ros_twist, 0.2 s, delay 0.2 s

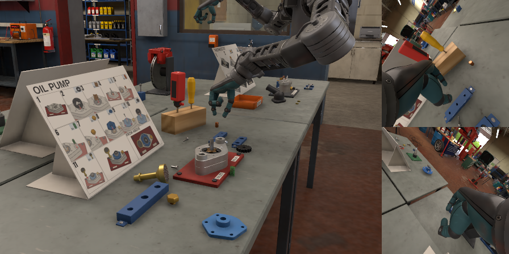R 441 -417 388, 1 -1 -100, 100 2 1, 13, tips 17 27 107, 17 67 108, 6 43 74, -10 41 66. L 366 202 90, 13 18 -97, -83 55 -1, 15, tips 15 -26 124, 15 -67 125, 6 -44 74, -10 -40 66. Base. Camera 397 1468 417, 6 -96 -29, -100 -6 1

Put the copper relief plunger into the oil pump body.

right_twist: {linear: {x: 0.000, y: 0.000, z: 0.000}, angular: {x: 0.00, y: 0.00, z: 0.00}}
right_gripper: {position: 0.013}
right_thumb: {thumb_x: 0.000, thumb_y: 0.000, thumb_z: 0.000}
right_index: {index_x: 0.000, index_y: 0.000, index_z: 0.000}
right_middle: {middle_x: 0.000, middle_y: 0.000, middle_z: 0.000}
right_ring: {ring_x: 0.000, ring_y: 0.000, ring_z: 0.000}
left_twist: {linear: {x: -0.012, y: -0.174, z: -0.030}, angular: {x: -0.28, y: 0.26, z: -0.06}}
left_gripper: {position: 0.015}
left_thumb: {thumb_x: 0.000, thumb_y: 0.000, thumb_z: 0.000}
left_index: {index_x: 0.000, index_y: 0.000, index_z: 0.000}
left_middle: {middle_x: 0.000, middle_y: 0.000, middle_z: 0.000}
left_ring: {ring_x: 0.000, ring_y: 0.000, ring_z: 0.000}
cmd_vel: {linear: {x: 0.000, y: 0.000}, angular: {z: 0.00}}
